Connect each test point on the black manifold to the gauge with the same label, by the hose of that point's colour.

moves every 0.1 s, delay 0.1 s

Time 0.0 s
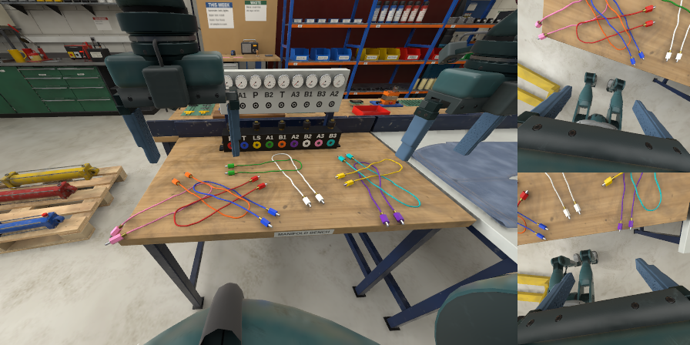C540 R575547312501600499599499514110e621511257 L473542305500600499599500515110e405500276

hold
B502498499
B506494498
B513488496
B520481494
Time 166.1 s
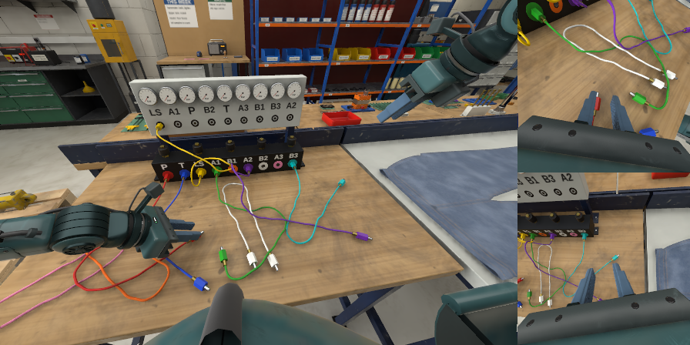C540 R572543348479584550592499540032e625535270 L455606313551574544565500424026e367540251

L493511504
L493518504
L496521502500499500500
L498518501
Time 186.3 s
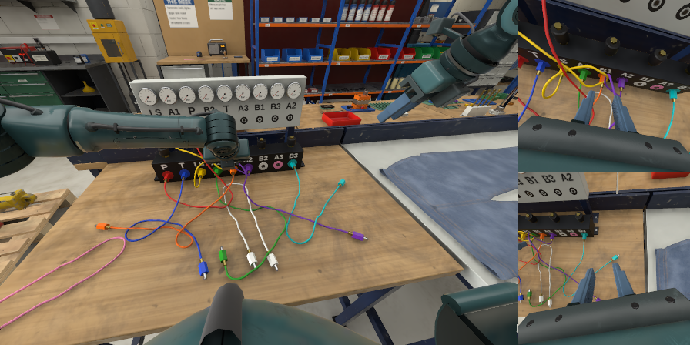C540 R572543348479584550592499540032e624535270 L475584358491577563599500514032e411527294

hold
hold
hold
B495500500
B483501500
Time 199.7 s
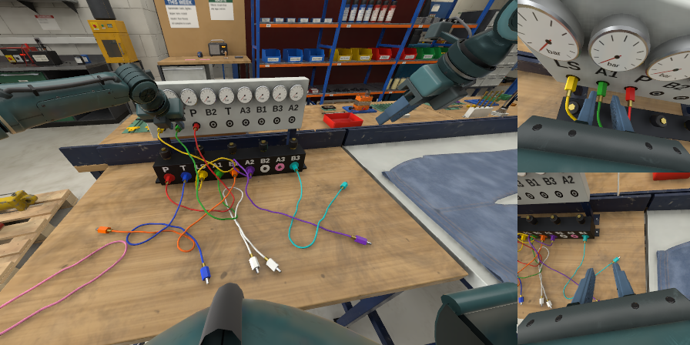C540 R572544348479584550592499540032e625535270 L428566386493574567599500511026e395526284

L546503471499528500500e488500490
L551509468499532500500
L553513465499534500500
L552517463499534500500
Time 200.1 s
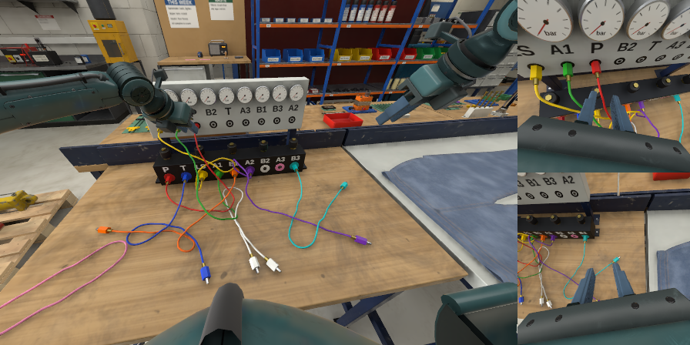C540 R572544348479584550592499540032e625535270 L446566375517575564596500473026e390526280

L551519460499534500500
L548519458499533501500
L546520455499534501500e501514504
L544520454499534501500e504513506
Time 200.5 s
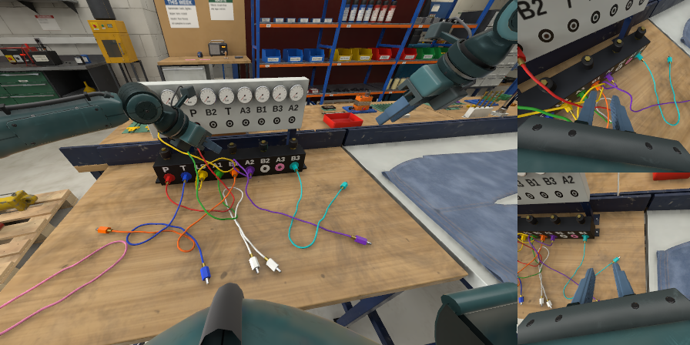C540 R572544348479584550592499540032e625535270 L467574358544576547573500431026e388533280

L542520453499534501500
L539520451500534501500
L536520450500534501500
L532520450500534501500e513516511
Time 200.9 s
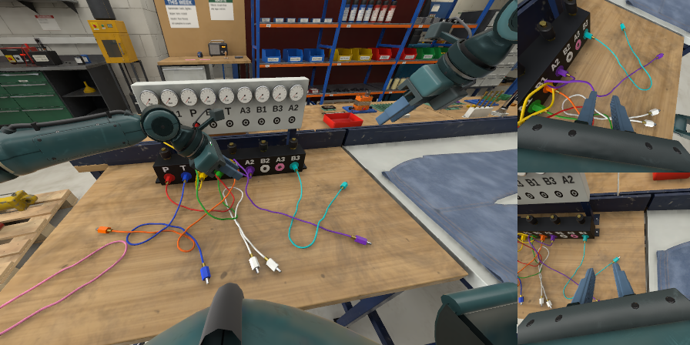C540 R572544348479584550592499540032e625535270 L485582339560577520532500405026e391539284

L530520450500534501500
L527520450500533501500
L524519451500533501500
L521520453500533501500e524513514
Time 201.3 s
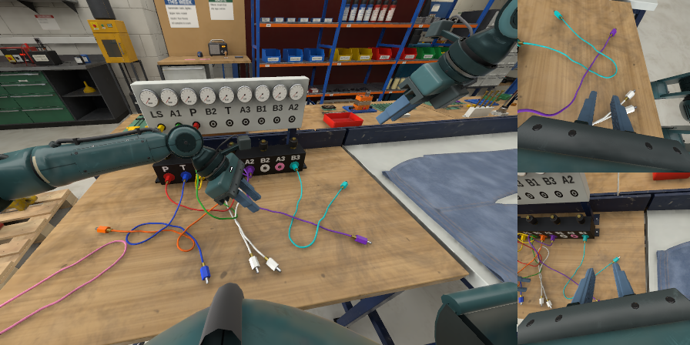C540 R572544348479584550592499540032e625535270 L498590318562578490484500401026e397546289

L519522455501532501500
L515523460501529501500
L510525471500522501500
L506524483500514500500
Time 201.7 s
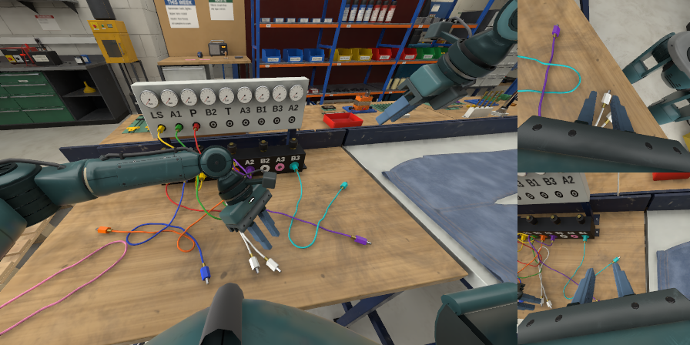C540 R572544348479584550592499540032e625535270 L506599299550579464442500419026e407553294

L503520492500507500500
L501513497
hold
hold
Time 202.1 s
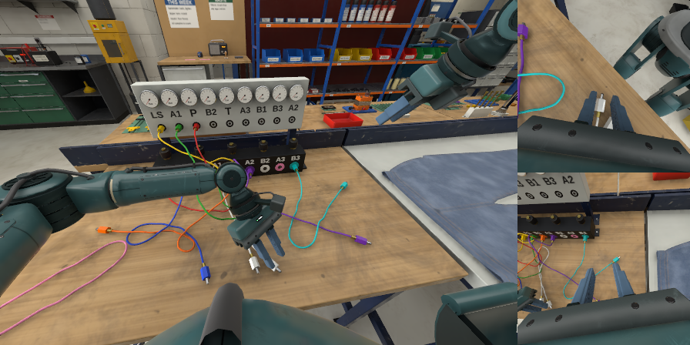C540 R572544348479584550592499540032e625535270 L508607294544579457431500428026e411558295

L499500501
hold
hold
hold
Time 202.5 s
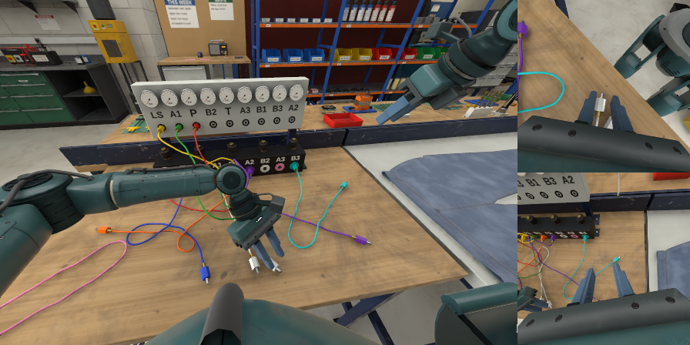C540 R572544348479584550592499540032e625535270 L507608294545579458431500427026e411558295

L498505502
L496511505
L496518505500499500500e498506498
L498521503e499507498
L499518502
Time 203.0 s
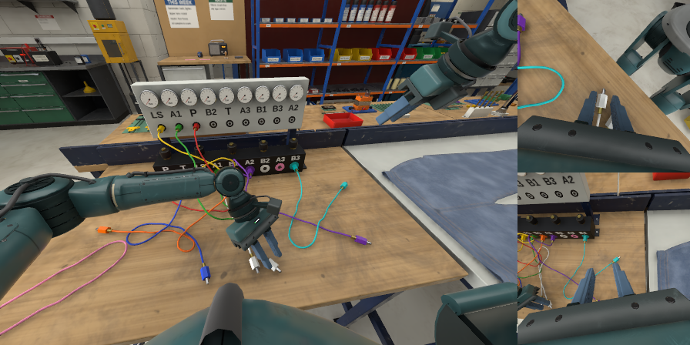C540 R572544348479584550592499540032e625535270 L506612295545579458432500427026e411560294

L500512501
L500506500
hold
L500501500500500500474
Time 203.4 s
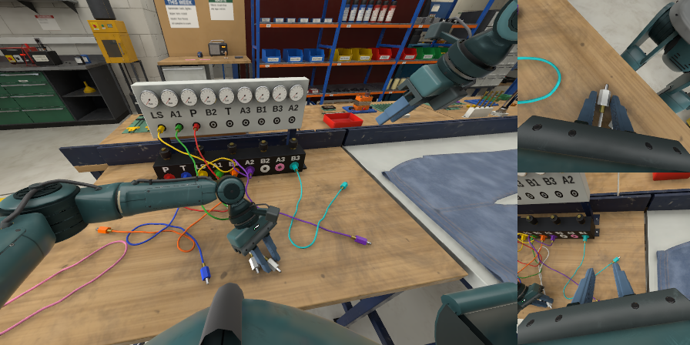C540 R572544348479584550592499540032e625535270 L506617296545579458432500427026e411563294

hold
hold
hold
hold
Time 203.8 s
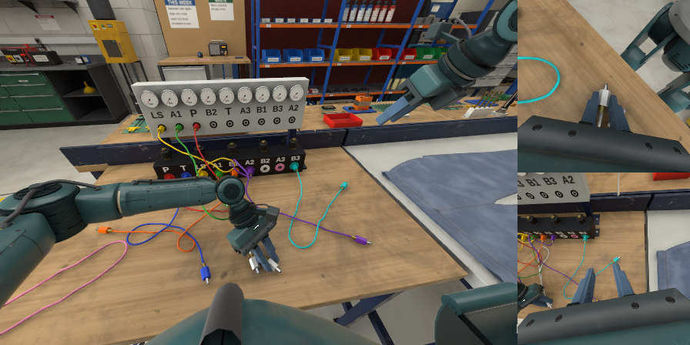C540 R572544348479584550592499540032e625535270 L506617296545579458432500427018e411563294

hold
L500495500
L500488500
L501476500
L501469502500498500500
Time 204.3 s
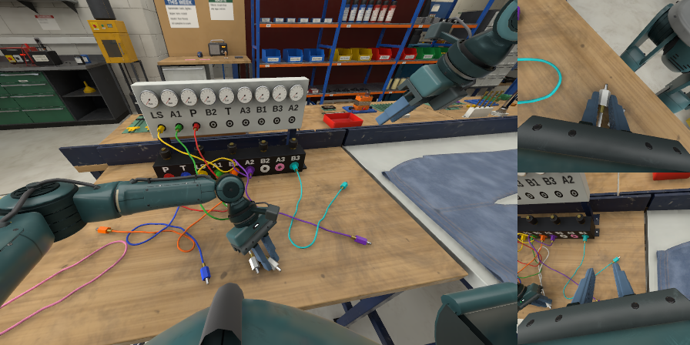C540 R572545348479584550592499540032e625535269 L506615296545579458432500427018e411562294

L503468508500492500500e494481501
L506472515500485499500e493481500
L510479524499476499500
L511487531499470500500
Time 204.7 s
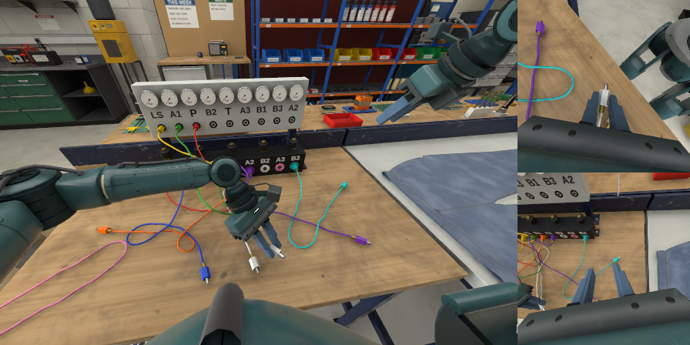C540 R572544348479584550592499540032e625535270 L507603299549579464440500420018e409555294

L511492534500467500500
L510495536500466499500
L508496536500466499500e500482501
L505497537500466500500e504479503
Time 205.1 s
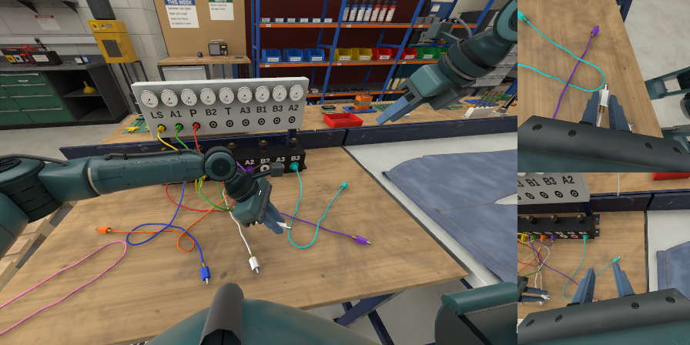C540 R572544348479584550592499540032e625536270 L512599315562578493488500401018e407548294

L504498536500466500500e506479503
L502499536499465499500e510482504
L500500535499465499500
L499499535499466500500
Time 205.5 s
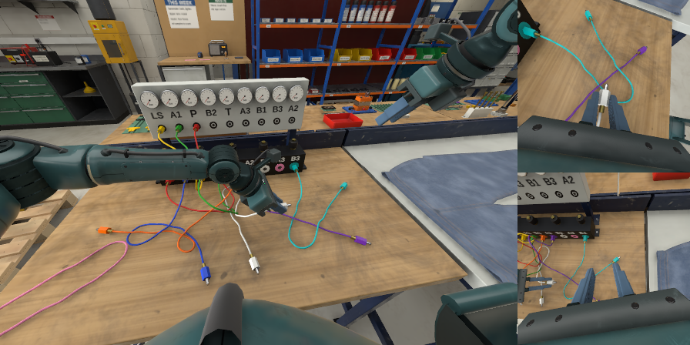C540 R572545348479584550592499540032e625536270 L513598328559579519531500405018e410542296

L498500534500466500500
L496501534500465500500
L495501532500465500500e524500507
L494501531500465500500e528499507
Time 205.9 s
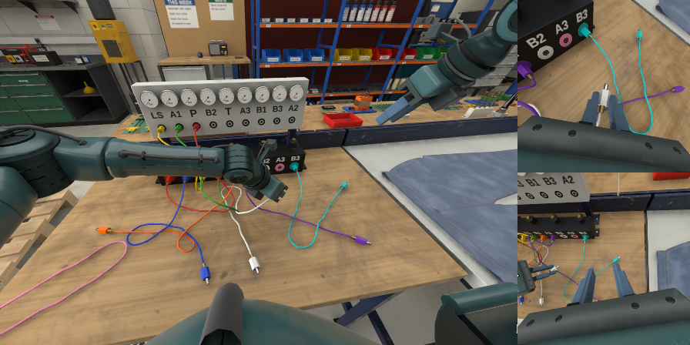C540 R572545348479584550592499540032e625536270 L512598342543579545572500431018e418540298

L492502530500466500500e528500506
L491503528500466499500e532503506
L491504526500466499500
L492506525500468500500
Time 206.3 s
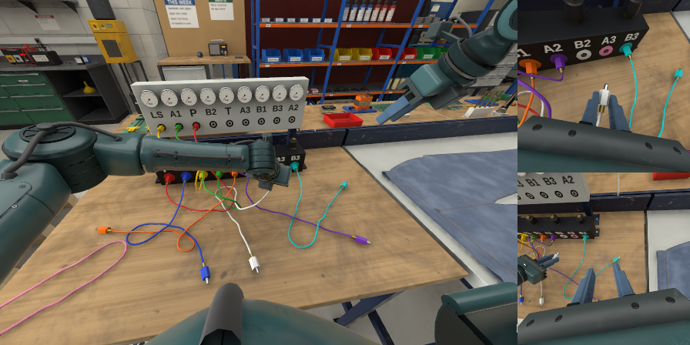C540 R572544348479584550592499540032e625535270 L509599355516578560596500473018e429540301

L492512526500474500500
L493517527500482500500
L494521528500490500500
L496521526
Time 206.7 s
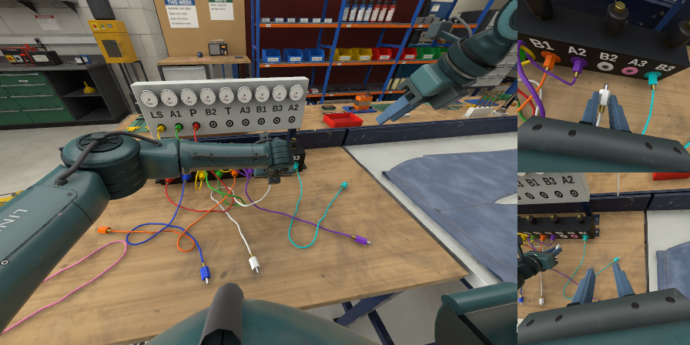C540 R572544348479584550592499540032e625535270 L506603366493579561599500511018e442545302

L497516518
L499509510e507503500
L500503505
L500501502500500500500
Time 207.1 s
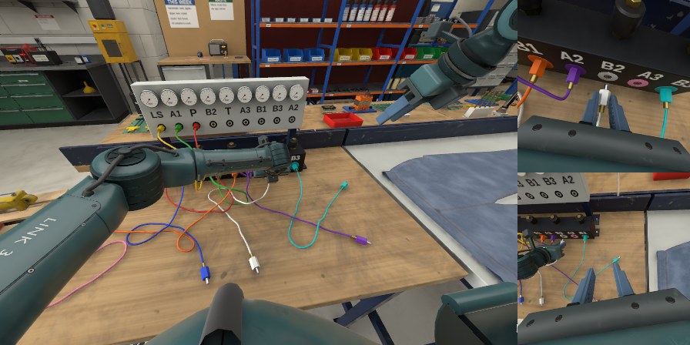C540 R572544348479584550592499540032e625535270 L504610374491578561599500514018e448549301

hold
hold
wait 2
L500499502
L499499504500499500500
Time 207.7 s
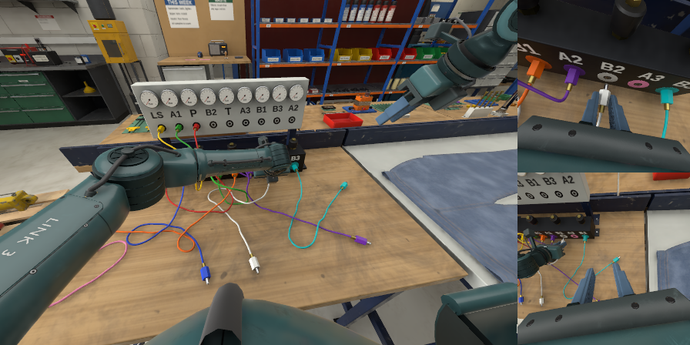C540 R572545348479584550592499540032e625535270 L504611374491579561599500515018e448550301

L499500506
L499500508501499499500
L499500509
L499500509
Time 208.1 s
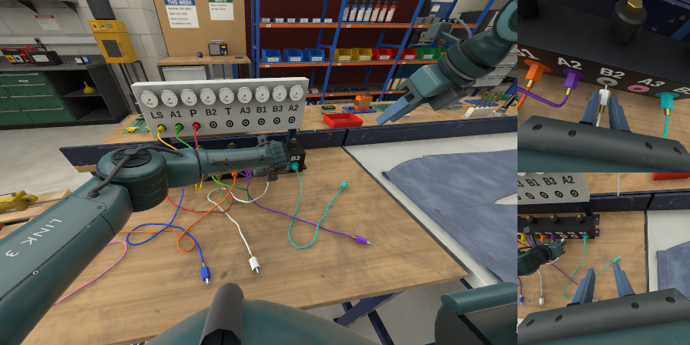C540 R572545348479584550592499540032e625535270 L504610376490578561599500516018e449550301

L499500510
L498500513501500500500
L498501515502500501500
L497502517504500501500
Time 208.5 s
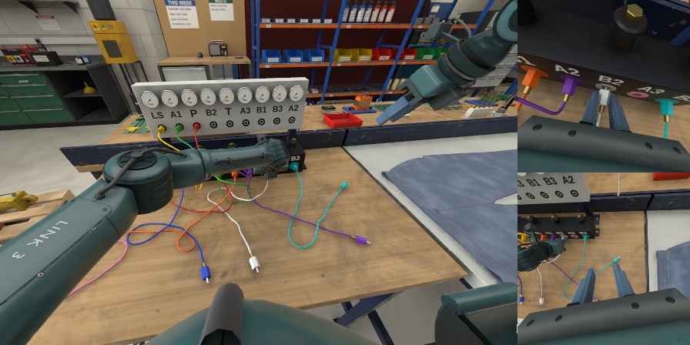C539 R572544348479584550592499540032e625536270 L504611379490579561599500516018e451551301

L497502518504501500500
L497502519
hold
hold
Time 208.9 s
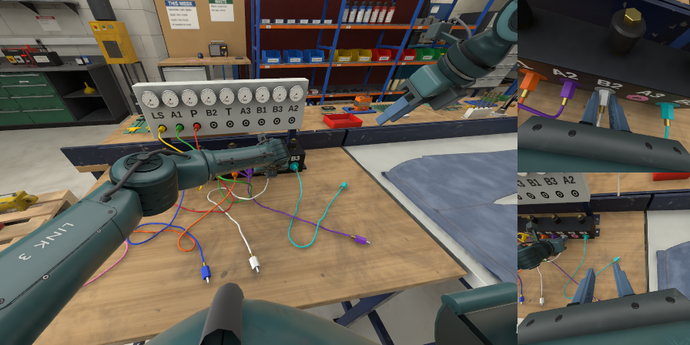C539 R572544348479584550592499540032e625536270 L504611381489578561599500517018e453552301

hold
L498501511
L499501506502501499500
L499500501
L500499497501500500500
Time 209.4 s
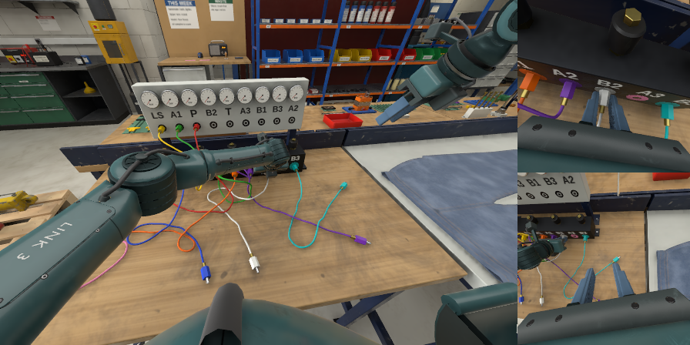C539 R572544348479584550592499540032e625536270 L503611380490579561599500516018e452552301

L500499496500500500500
hold
hold
L501499496500500500514
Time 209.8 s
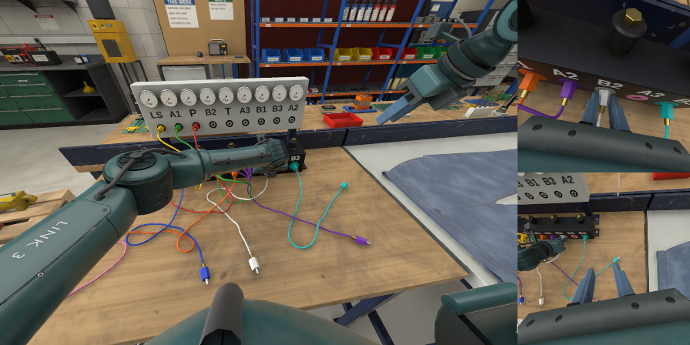C540 R572545348479584550592499540032e625535269 L503611380490578562599500516018e450552300

hold
hold
hold
hold
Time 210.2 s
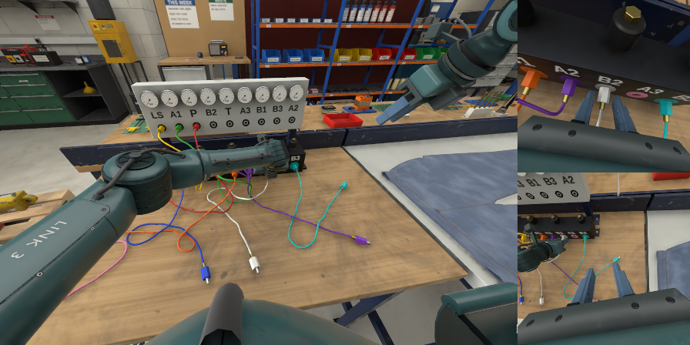C540 R572544348479584550592499540032e625536270 L504610379491578562599499516032e450551301

hold
hold
L500496497500500500494
L501490493
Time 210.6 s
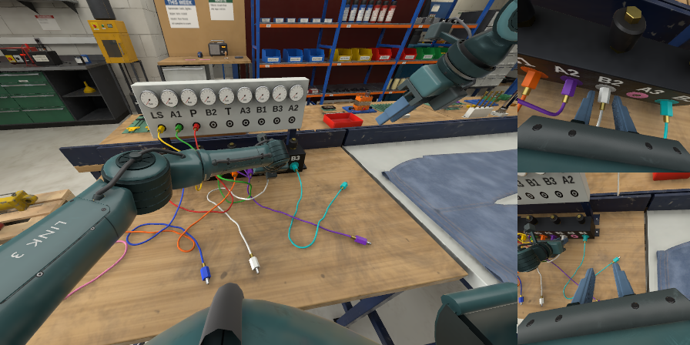C540 R572545348479584550592499540032e625535269 L504610379490578562599500516026e450551301

L501480488e493485503
L502471485499500501500e492479502
L502459488e494475501
L501452492500501501500e492472499
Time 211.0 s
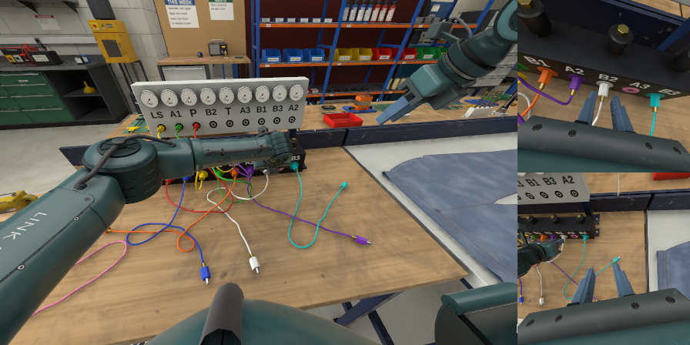C540 R572544348479584550592499540032e625536270 L504601374490578561599500516026e447546301

L502455494500505500500e491474499
L506464493500511500500
L509480490499519500500
L512493486499526500500
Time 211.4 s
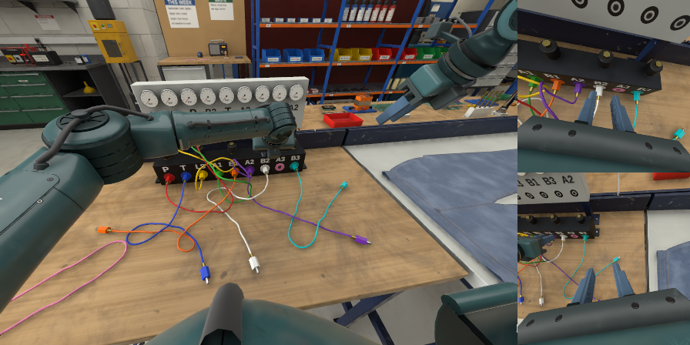C540 R572544348479584550592499540032e625535270 L506583371497578562600500505026e443535301

L513503482500530500500
L514507479500531500500
L514508476500532500500e475506498
L513507474500532500500
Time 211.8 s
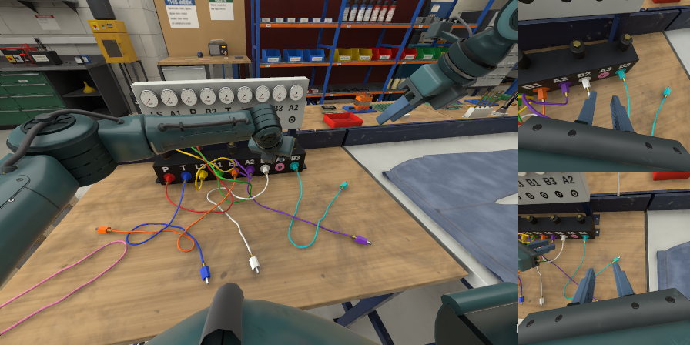C540 R572544348479584550592499540032e625535270 L512584363523579557593500463026e432537301

L510507472500533501500
L509508470499533501500
L507508469499532501500
L506508466500532500500
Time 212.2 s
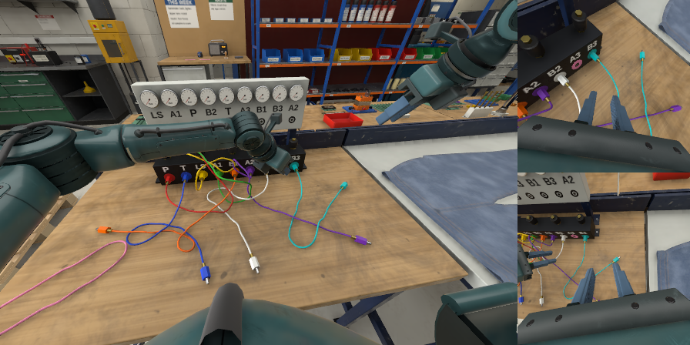C540 R572544348479584550592499540032e625535270 L516588352546579540566500425026e423540300

L503507465500533500500
L500508465500533501500
L498508464500532501500e491511497
L496508463501532501500e493513497
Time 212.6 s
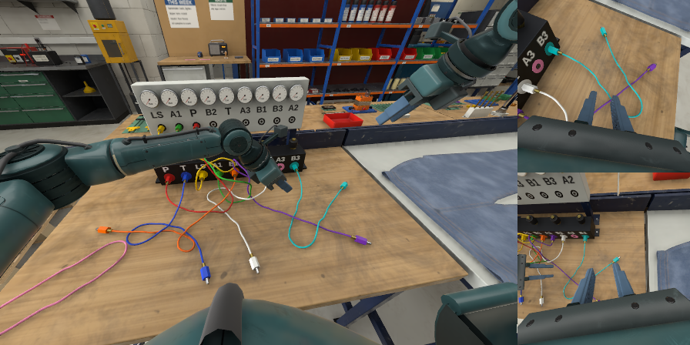C540 R572544348479584550592499540032e625535270 L517591337559580515524500403026e417547298

L493508463501533501500e494514497
L490508463500533501500
L488508465500532501500
L486508465501533501500
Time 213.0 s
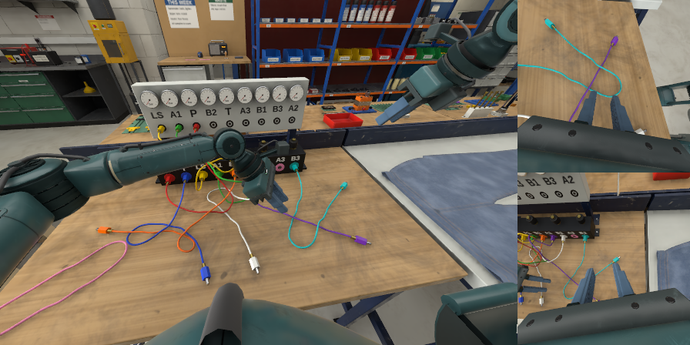C540 R572545348479584550592499540032e625536269 L514594321558580487478500402026e414552297

L483508465501533501500
L481508467500533501500
L479508469500532501500e501503500
L478508470501532501500
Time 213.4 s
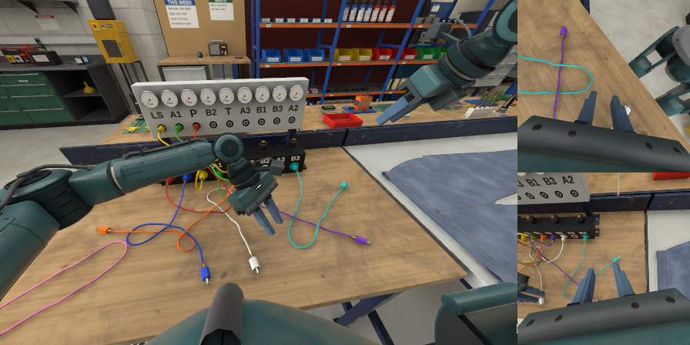C540 R572545348479584550592499540032e625536270 L507597307546581462436500423026e413557296

L478510473501530501500
L480513478500527501500
L485518485500520500500
L490520491500513500500
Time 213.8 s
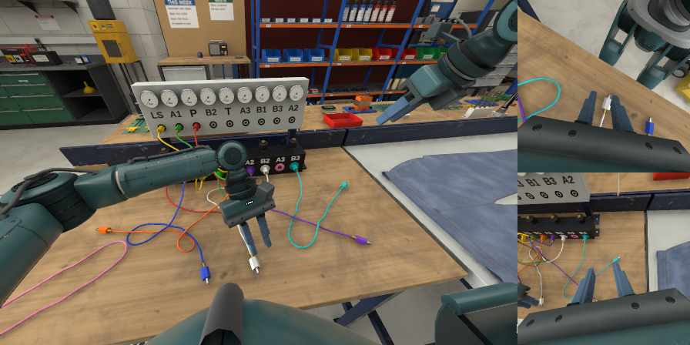C540 R572545348479584550592499540032e625535270 L498602297527581448411500455026e414559296

L495516495
L499511498
hold
L500502501
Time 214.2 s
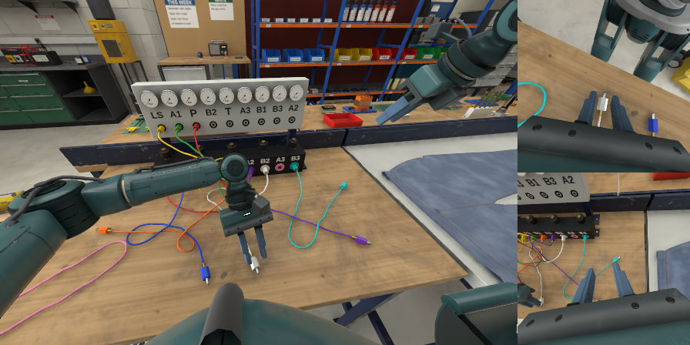C540 R572545348479584550592499540032e625535270 L496608295523581446407501462026e414563295

hold
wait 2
L499503501500501500500
L498506502
L497511503e500501500
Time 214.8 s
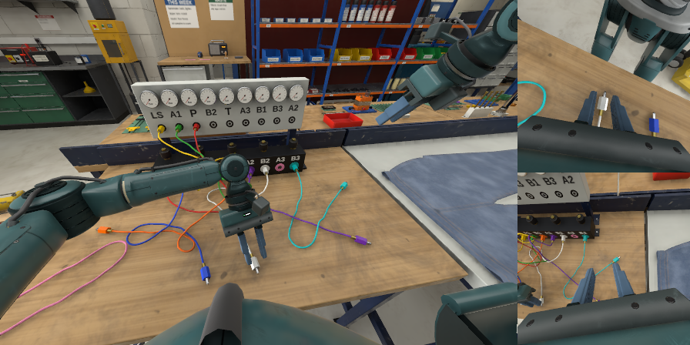C540 R572545348479584550592499540032e625536270 L496608295522581446407501462026e415563295

L497514503
L497516503500500501500
L498516501
L500512500
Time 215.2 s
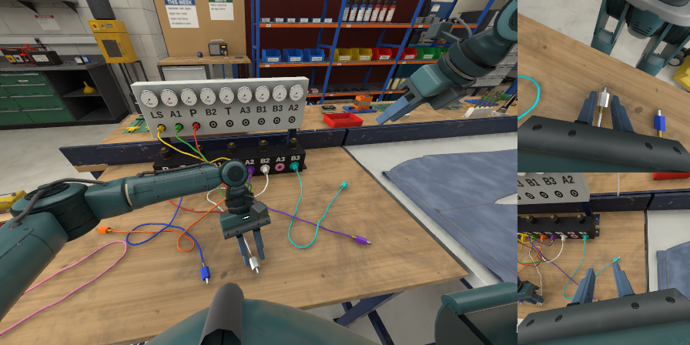C540 R572544348479584550592499540032e625535270 L495614296521581446407500463026e415565295

L500507500
L500503500
hold
hold
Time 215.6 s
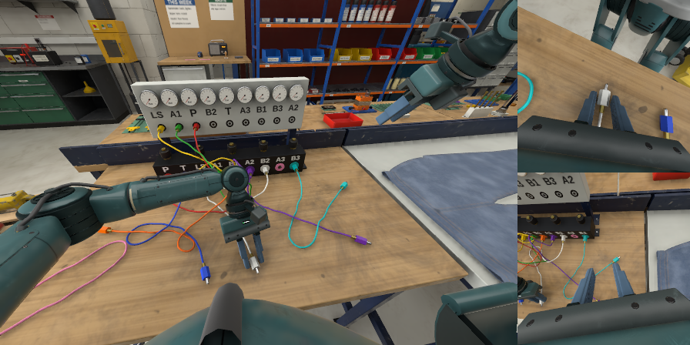C540 R572544348479584550592499540032e625535270 L495617296521581446407500463026e415566294

L500501500500500500474
hold
hold
hold
hold
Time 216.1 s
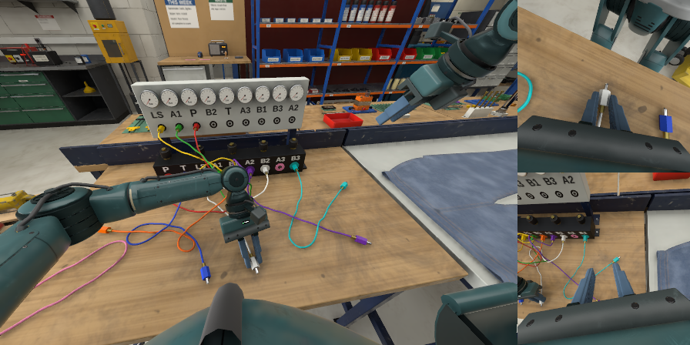C540 R572544348479584550592499540032e625535270 L494617296521581445407499463018e415566295

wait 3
L501495500
L502489500
L505482499500498500500
L512478497500494500500
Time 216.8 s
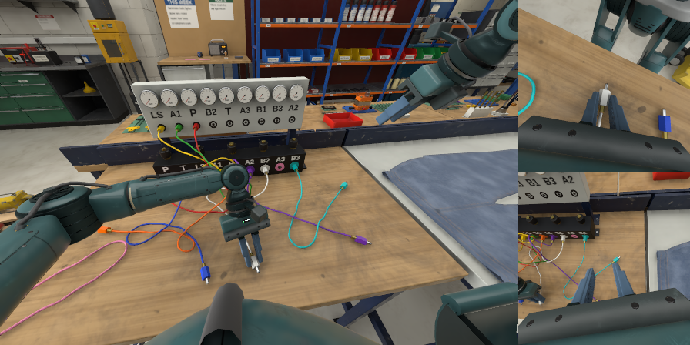C540 R572544348479584550592499540032e625535270 L495615296521581446407500463018e415565295

L526480494500487500500
L540485491500480499500e510493505
L550489489499475499500
L553490490499472499500
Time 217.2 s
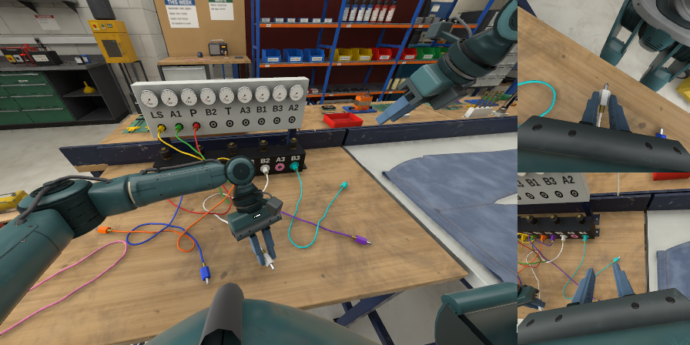C540 R572544348479584550592499540032e625535270 L505607294530581450415500447018e417562296

L553491492500470499500
L548489496500470500500
L532483506500470500500
L512477519500470499500e495479502
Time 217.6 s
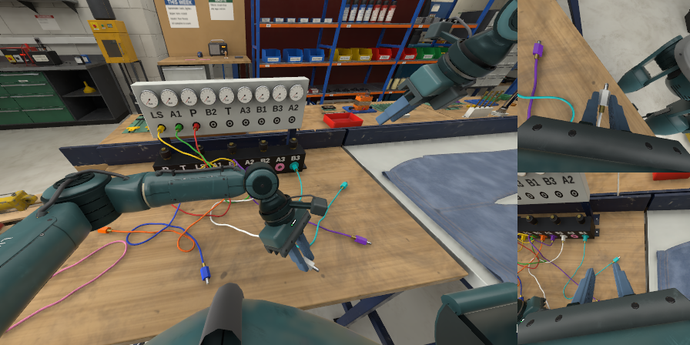C540 R572544348479584550592499540032e625535270 L528603291549581469448499415018e427558299

L491473534500469499500e480474499
L477473545499468500500
L469476551499467500500
L466479553500466500500
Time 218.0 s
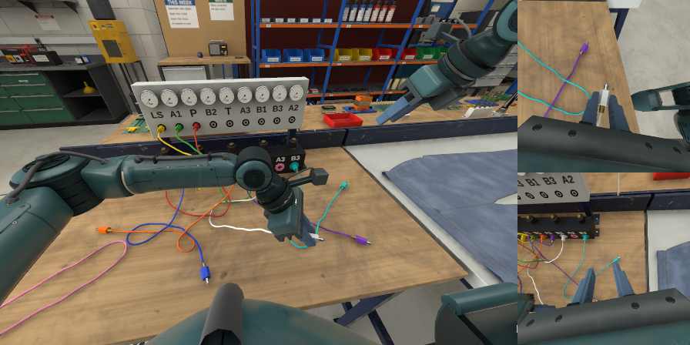C540 R572544348479584550592499540032e625535270 L525593303557581491484500401018e419551299

L464481552500466500500
L463481552500467500500e477480490
L462481552500467500500
L460481551500466500500
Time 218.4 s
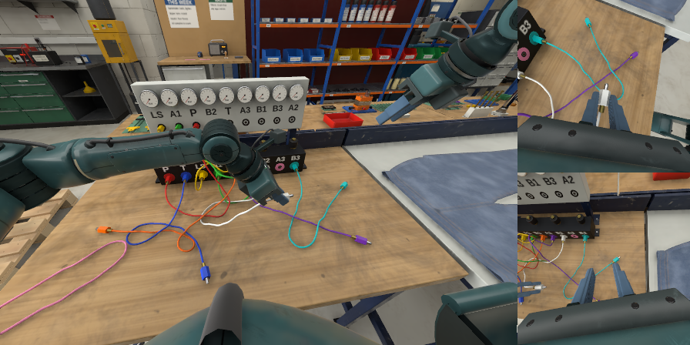C540 R572544348479584550592499540032e625535270 L511584325555581519533500405018e408543295

L458480551500466500500
L457481550500466500500
L456481549500466500500e496483496
L455481548500466500500
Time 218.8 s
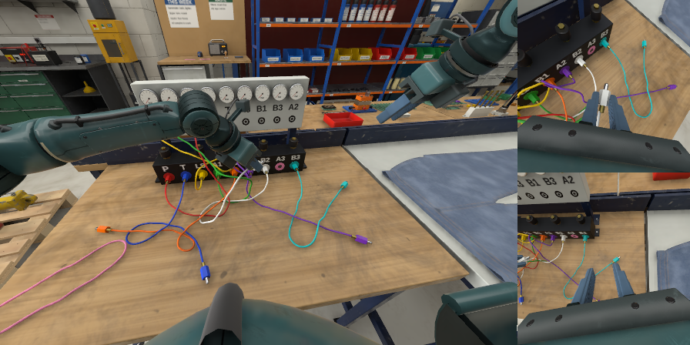C540 R572544348479584550592499540032e625535270 L493576346540581542573500432018e403536292

L454480546500466500500
L454482544500466500500
L455482542500467500500
L456484541500469500500e516488505
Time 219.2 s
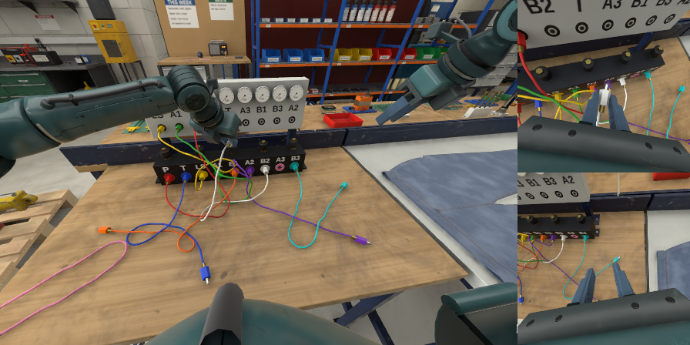C540 R572544348479584550592499540032e625535270 L471568368512581557598499481018e406530292

L464494539500475500500e519492507
L473504536501483501500
L485514532501491501500
L493519527500497500500
